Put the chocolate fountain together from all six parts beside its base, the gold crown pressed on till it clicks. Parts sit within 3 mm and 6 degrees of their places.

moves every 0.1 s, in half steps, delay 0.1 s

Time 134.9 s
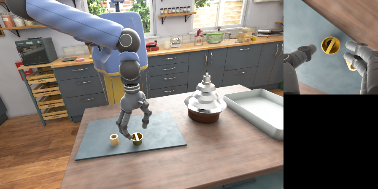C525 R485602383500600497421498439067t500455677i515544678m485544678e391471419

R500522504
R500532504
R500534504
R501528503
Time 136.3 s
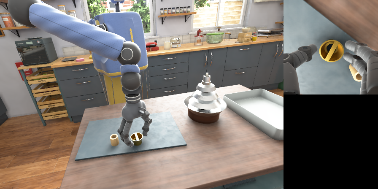C525 R484613384500600497421498439060t500458677i515541678m485541678e392477417

Rt500505500i500495500m500495500
Rt500505500i500495500m500495500
Rt500506500i500495500m500495500
Rt500506500i500495500m500495500
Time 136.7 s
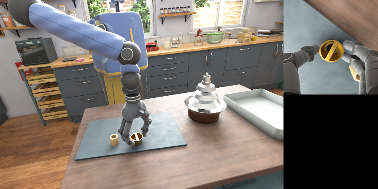C525 R484613384500600497421498439049t500464677i515535678m485535678e392477417

Rt500501500i500495500m500495500
Rt500502500i500499500m500499500
Rt500505498i500498499m500497499
Rt500509498i500497499m500496499
Rt500510497i500495498m500494498
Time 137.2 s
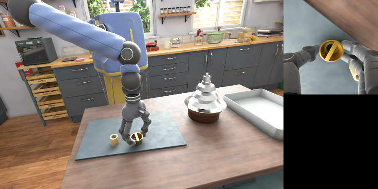C525 R484613384500600497421498439045t500466677i515533678m485534678e392477417

Ri500494499
Rt500508498m500493498
hold
hold
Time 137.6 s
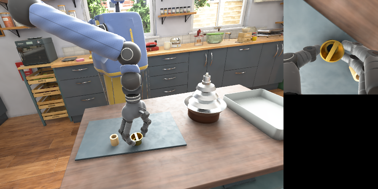C525 R484613384500600497421498439043t500468676i515533678m485534678e392477417

R501486503
R503474503
R514454508
R527438518e523466508
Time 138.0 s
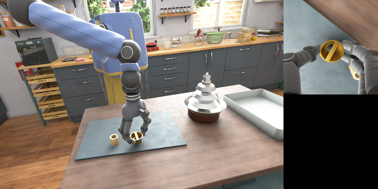C525 R485610384500600497421498439043t500468676i515533678m485534678e392475418

R550430530499500502500
R571430539499502502500
R582434543
R583432544
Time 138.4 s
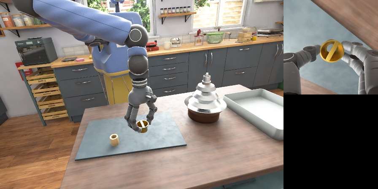C525 R496596390499600497421497439043t500468676i515533678m485534678e402466420

R581434545500502500500
R581434545
R583434546500502500500e572468515
R585438547e575468519
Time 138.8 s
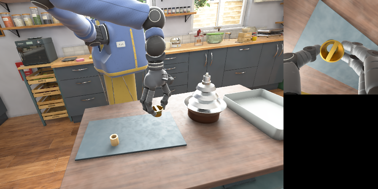C525 R514582399499600497420497440043t500468676i515533678m485534678e415459423

R586440547500502500500
R586442547
R586442547500502500500e582460532
R588446548e588448544
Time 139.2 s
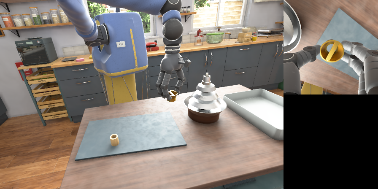C525 R532570408499600497419497441043t500468676i515533678m485534678e431451428

R589448551e586458543
R589450551500502500500
R592454550
R592456550498502499500e586474547
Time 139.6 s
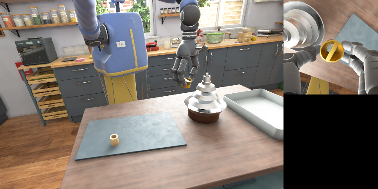C525 R551560419498600497418497442043t500468676i515533678m485534678e449444437

R592456550498502499500e588464559
R589456551e584474557
R577474544e573498542
R560496534500502500500
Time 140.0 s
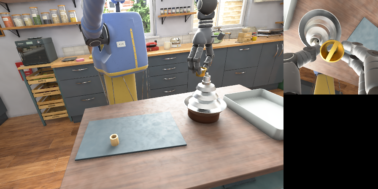C525 R570551429498600496418496443043t500468676i515533678m485534678e466438449

R535512519
R514518508
R501512503
R498502504
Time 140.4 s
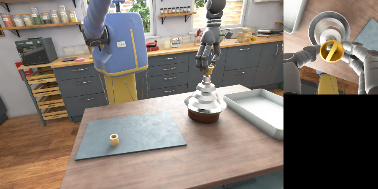C525 R576554431498600496417496444043t500468676i515533678m485534678e471441450

hold
hold
hold
R501502503498500499500
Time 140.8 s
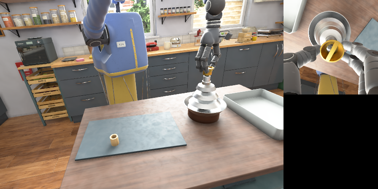C525 R576554432498600496417496444043t500468676i515533678m485534678e471441450

R501506503
R501506503498500499500
R501504503498500499500
R501504503
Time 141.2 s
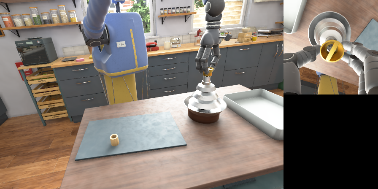C525 R576556432499600495417496444043t500468676i515533678m485534678e471441449

R500504504
R500504504
R501506503
R501508503
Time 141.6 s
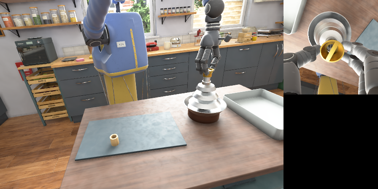C525 R576557432499600495417496444043t500468676i515533678m485534678e471442449

R501508503
R500508504
R500506504
R501502503
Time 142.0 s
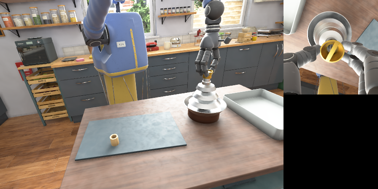C525 R576559432499600495417496444042t500468676i515533678m485533678e471443448

R501500503t500506499i500493498m500493499
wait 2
Rt500504499i500497499m500497499
Rt500501500i500501500m500501500
Rt500499500i500502500m500502500
Rt500497500i500503500m500503500
Rt500496500i500504500m500504500
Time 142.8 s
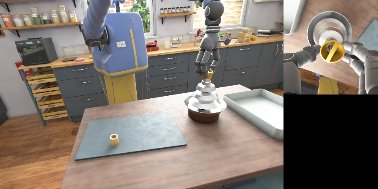C525 R576559432499600495417496444045t500467677i515534677m485535678e471443448

Rt500493500i500506500m500506500
Rt500494500i500504500m500504500
Rm500501500
Rt500498500
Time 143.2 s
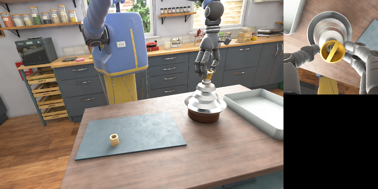C525 R576559432499600495417496444057t500460676i515539677m485540678e471443448

hold
R501494503t500499500
R501484503503500499500
R499474502
R499466502505500498500
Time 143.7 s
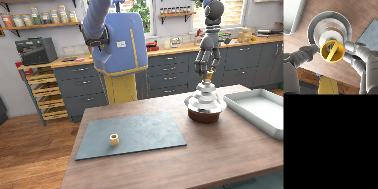C525 R577558432499600496417497444058t500459676i515539677m485539678e470442448

R494466500507500499500
R484472491
R476482485
R470492483
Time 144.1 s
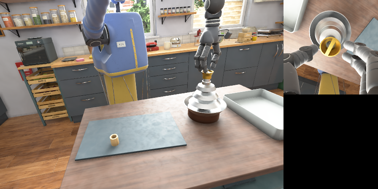C525 R574552430500600499417500444058t500459676i515539677m485539678e466440447

R468498482
R470500483
R478504486
R487508495
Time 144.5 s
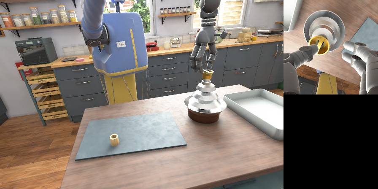C525 R568552426500600499417500444058t500459676i515539677m485539678e460440444

R497510501
R501508503
R501508503
R500510504500500500500
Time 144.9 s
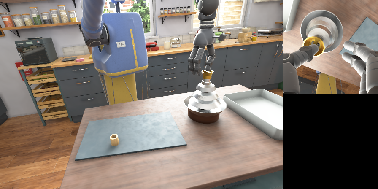C525 R567554425500600499417500444057t500459676i515539677m485539678e460441444

R498514504i500500501
R499518502
R499522502t500499501
R499524502
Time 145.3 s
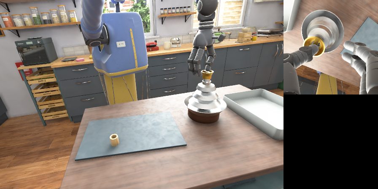C525 R567554425502600501417502444057t500460675i515540678m485539678e458442442

R499526502
Rt500498502
hold
Rt500497503
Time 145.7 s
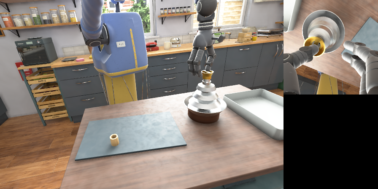C525 R567555425503600501417504444057t500460675i515539678m485539678e457443441

hold
R498518504
R498510504t500496503
R500490504t500496502
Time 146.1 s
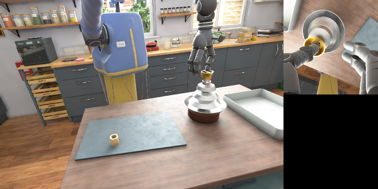C525 R567554425503600502417504444057t500460677i515539678m485539678e457442442

R500464504
R493438512493500501500t500499500
R480422522490500493500t500501499
R463430530487500486500t500494498i500508499m500508500e425454498
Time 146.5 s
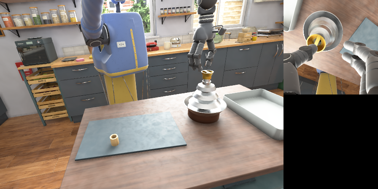C525 R565544426504600497417501444060t500457678i515539678m485539678e453435445

R455444535481500479500t500491499i500511500m500511501
R451456538479500474500m500510500
R452460542479500472500
R456462542480500474500
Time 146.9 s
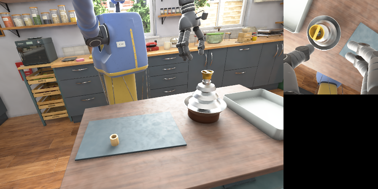C525 R555534434522596482418508443078t500449677i515549678m485550678e430428442

R463466536483500478500m500501500
R472474530487500484500
R483484519493498491500
R492492509497498497500
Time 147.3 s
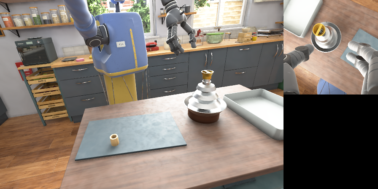C525 R549528439534590473420513442079t500449677i515550678m485550678e417425442

R498496506498500499500
hold
R500498504
hold
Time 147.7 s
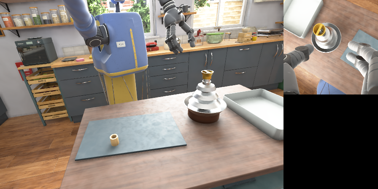C525 R549528439534590472420513442079t500449677i515550678m485551678e416425442

hold
hold
hold
hold
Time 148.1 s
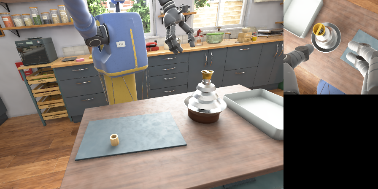C525 R548528439534590472420513442079t500449677i515550678m485551678e416425442

hold
hold
hold
hold
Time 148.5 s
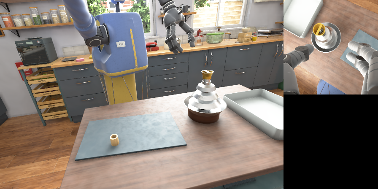C525 R548528439534590473420513442079t500449677i515550678m485551678e416425442

done
